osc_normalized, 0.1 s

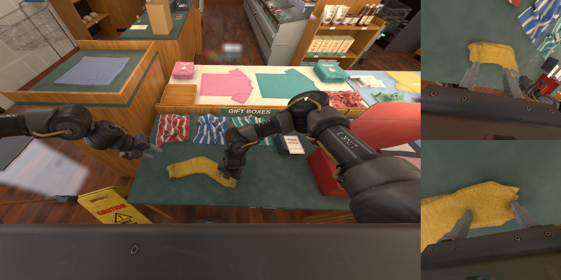R 384 -90 816, 1 1 -100, -51 -86 -2, 76. L 430 243 971, 17 -47 -87, 30 -81 50, 45. Base. Head 0 54. Camera 122 1 1505, 58 0 -81, 0 -100 0

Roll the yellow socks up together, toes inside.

[0.000, 0.000, 0.000, 0.000, 0.000, 0.000, -0.33, 0.000, 0.000, 0.000, 0.000, 0.000, 0.000, 0.18, 0.000, 0.000, 0.000, 0.000, 0.000]
